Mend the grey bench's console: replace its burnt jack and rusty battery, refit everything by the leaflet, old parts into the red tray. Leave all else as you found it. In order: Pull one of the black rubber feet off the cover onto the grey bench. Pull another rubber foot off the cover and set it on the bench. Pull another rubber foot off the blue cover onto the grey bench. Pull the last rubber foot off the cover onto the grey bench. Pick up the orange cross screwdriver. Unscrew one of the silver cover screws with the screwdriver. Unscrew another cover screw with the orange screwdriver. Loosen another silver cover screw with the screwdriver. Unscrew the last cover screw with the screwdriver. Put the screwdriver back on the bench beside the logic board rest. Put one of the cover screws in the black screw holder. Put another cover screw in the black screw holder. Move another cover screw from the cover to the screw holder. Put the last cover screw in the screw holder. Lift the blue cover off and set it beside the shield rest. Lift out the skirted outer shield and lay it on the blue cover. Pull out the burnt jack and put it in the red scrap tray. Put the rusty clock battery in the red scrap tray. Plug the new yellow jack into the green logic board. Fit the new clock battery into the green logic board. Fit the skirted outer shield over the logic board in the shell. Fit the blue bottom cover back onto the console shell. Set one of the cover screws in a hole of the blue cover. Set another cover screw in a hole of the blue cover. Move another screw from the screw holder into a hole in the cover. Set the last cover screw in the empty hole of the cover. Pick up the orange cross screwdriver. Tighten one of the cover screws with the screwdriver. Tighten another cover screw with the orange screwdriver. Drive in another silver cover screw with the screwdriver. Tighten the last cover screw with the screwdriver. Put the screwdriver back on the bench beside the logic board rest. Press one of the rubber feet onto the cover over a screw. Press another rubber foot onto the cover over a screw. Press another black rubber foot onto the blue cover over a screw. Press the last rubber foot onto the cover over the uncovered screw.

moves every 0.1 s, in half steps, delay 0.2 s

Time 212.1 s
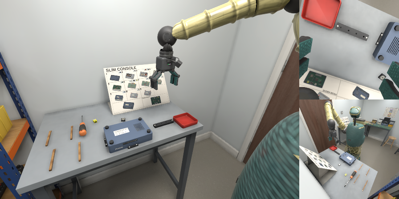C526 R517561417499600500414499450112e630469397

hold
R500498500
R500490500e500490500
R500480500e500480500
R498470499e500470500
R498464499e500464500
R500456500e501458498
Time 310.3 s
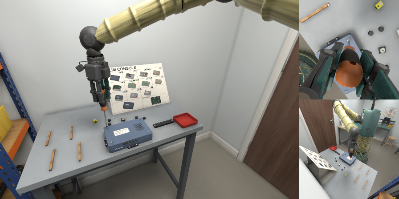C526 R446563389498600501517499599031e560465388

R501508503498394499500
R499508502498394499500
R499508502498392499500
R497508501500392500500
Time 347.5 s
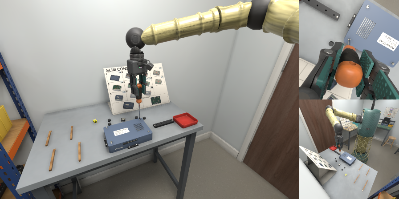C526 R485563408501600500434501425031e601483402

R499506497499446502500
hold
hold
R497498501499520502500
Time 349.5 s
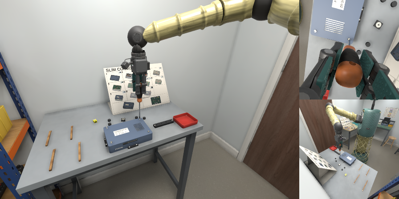C526 R486562408499600500480500598031e602474399

R498498495502604501500
R498498495502606501500
R499498497500604500500
R499500497500604500500
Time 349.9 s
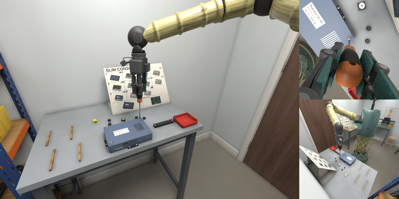C526 R486562408499600501555500583031e601470397

R496500498500606500500
R496498498500606500500e487478491
R496498498503604499500
R496500498503604499500
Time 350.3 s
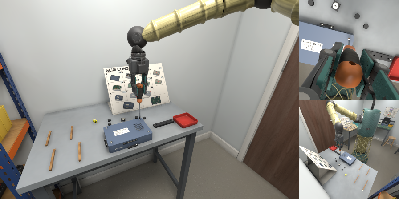C526 R485562407500600501598500520031e598465395

R496506498500606500500
R496512498500602500500
R498510499500536500500
R501506498500450500500
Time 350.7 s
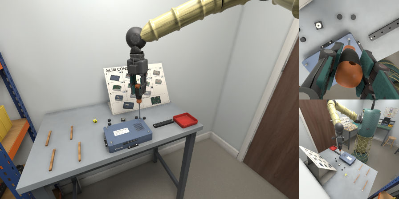C526 R485563407501600501584500446031e594459393

R504506497500404500500
R504506500498394499500
R504506500498394499500e520538517
R504506502498394499500
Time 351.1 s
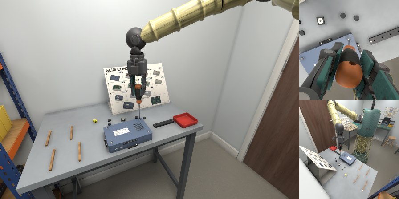C526 R485563407500600501600500496031e596463395

R504506502498394499500
R504506502498392499500
R504506502500392500500
R504506502500394500500
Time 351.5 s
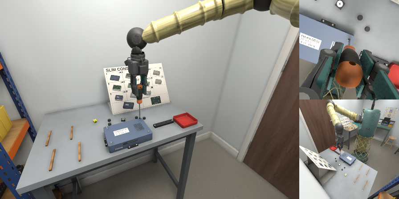C526 R486563407500600501574500567031e599469397

R503506504498394499500
R500506504498392499500
R498506504498392499500
R499506502500394500500
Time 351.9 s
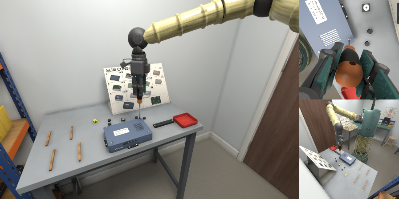C526 R486563408499600500515500599031e601472398

R499506502500394500500
R499506502500392500500
R499506502500392500500e505526507
R499506502500394500500
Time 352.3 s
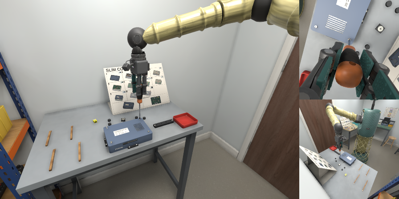C526 R486563409500600500434500575031e602476400

R497506501500394500500
R497506501500392500500
R496506500500392500500
R496506500500394500500
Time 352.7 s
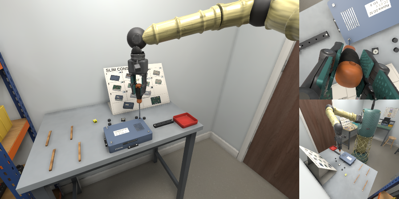C526 R485563409500600500400500507031e602480401

R496506498499394502500
R498506499499392502500
R498506499499392502500
R496506498499394502500e506522506
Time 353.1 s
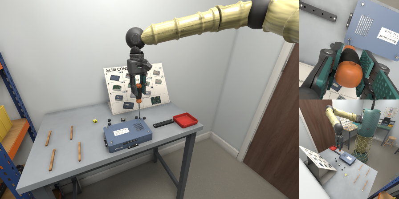C526 R485563409501600500424500435031e601482401

R497506496500416500500
R498506499499458502500
R500506500499488502500
hold
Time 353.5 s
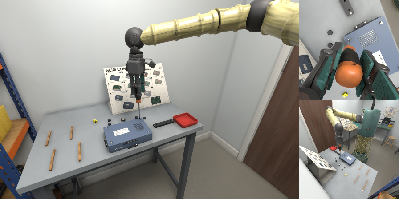C526 R484563408501600500470501405031e601485402

hold
R500498500499520502500
R499490502499544502500
R501488503501572503500
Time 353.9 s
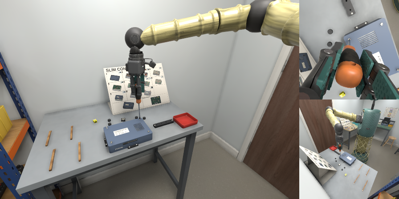C526 R484563408501600500465500406031e601484402

R502490501502592501500
R503496499500602500500
R502500501500604500500
R502500501500604500500
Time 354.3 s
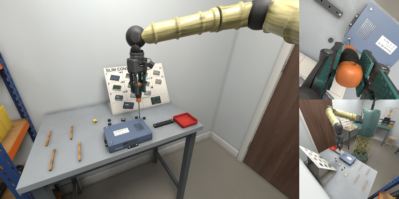C526 R485561409500600499416500445031e602482401

R503496499502604501500e504492497
R504498497502604501500
R504498497500606500500
R503498499500606500500
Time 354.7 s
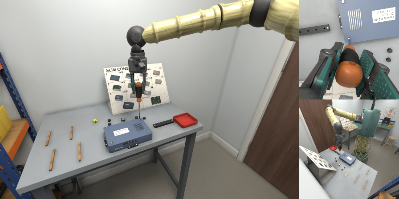C526 R485562409499600500402499519031e603480401

R502498496500604500500
R503498495500604500500
R503498495500604500500
R500498496502604501500
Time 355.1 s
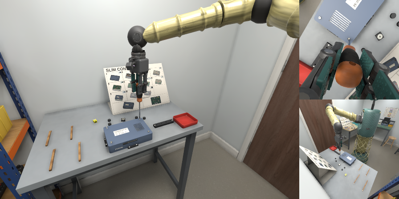C526 R486562409499600500444500583031e602476400

R500500496502606501500
R500498496500606500500
R500498496500604500500e493488496
R497498496500604500500
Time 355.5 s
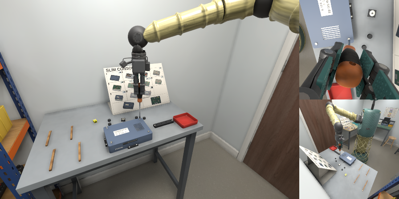C526 R486562408499600500519500598031e602471398

R497498496500604500500
R497498496500604500500
R497498496502606501500
R496498498503606499500
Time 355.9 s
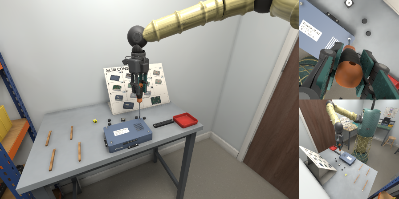C526 R486562407499600500582500557031e600468397

R496498498501604498500
R496502498500604500500
R496508498502606501500
R497512501502602501500
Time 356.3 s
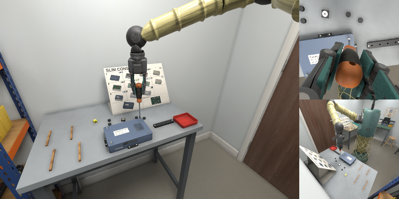C526 R485562407500600501598500482031e596461394

R498508499500536500500
R501506498500450500500
R504506497500402500500
R504506500498392499500
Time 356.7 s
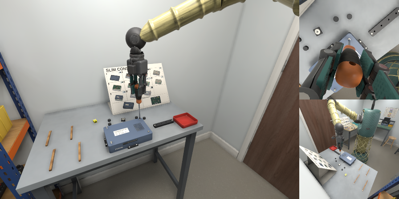C526 R485563407501600501591500458031e594459393

R504506500498394499500
R504506500498394499500
R504506502498392499500e519536515
R504506502498392499500
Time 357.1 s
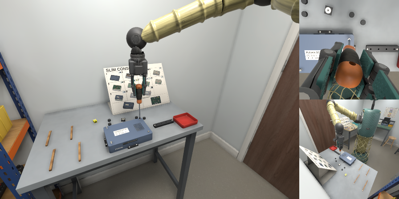C526 R485563407500600501594500534031e598465396

R503506504498394499500
R502506501498394499500
R501506503498394499500
R501506503498394499500
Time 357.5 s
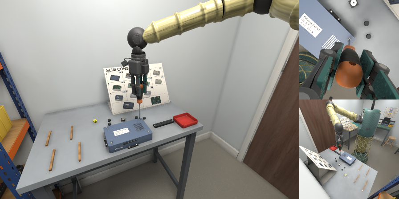C526 R486563408499600501543500590031e600471398

R501506503498392499500
R501506503500392500500
R499506502500394500500
R498506504500394500500
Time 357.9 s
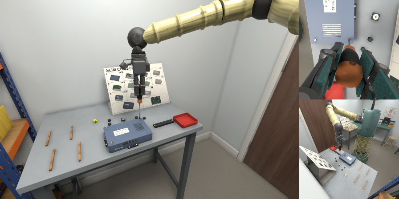C526 R486563408499600500467500594031e602475399

R498506504500394500500
R499506502500394500500
R497506501500392500500e503522506
R497506501500392500500
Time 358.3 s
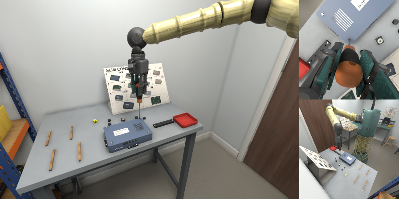C526 R485563409500600499415500553031e602477400

R496506500500392500500
R496506500500394500500
R496506498500394500500
R496506498499394502500
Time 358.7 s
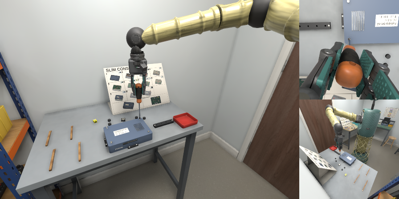C526 R485563409501600499405500469031e601481401

R498506499499392502500
R497506496499392502500e506522506
R499506497499416502500
R498506499499458502500
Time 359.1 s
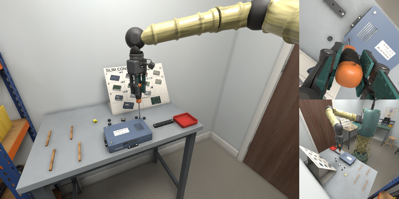C526 R484563408501600500454500411031e601484402

hold
hold
R500498500501520503500
R500490500501544503500
